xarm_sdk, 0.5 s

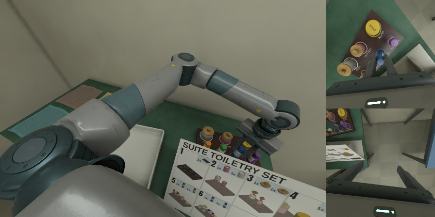R 341 -497 373, 0 0 -100, 0 -100 0, 128. L 501 -121 87, 0 0 -100, -43 -90 0, 29. Base. Head 34 46. Camera 121 43 602, 57 40 -72, 57 -82 0
right.set_servo_cartesian([341.3, -496.6, 373.3, -179.8, 0.1, 0.0])
right.set_gripper_position(850)
left.set_servo_cartesian([500.8, -120.6, 86.9, -180.0, 0.3, -25.6])
left.set_gripper_position(192)
base.move(0.0, 0.0, 0.0)
head.move(34.4, 45.8)

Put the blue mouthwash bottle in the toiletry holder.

right.set_servo_cartesian([341.3, -496.6, 373.3, -179.9, 0.1, 0.0])
left.set_servo_cartesian([500.7, -121.4, 65.5, -180.0, 0.3, -25.6])
left.set_gripper_position(162)
base.move(0.0, -0.2, 0.0)
head.move(34.3, 45.8)
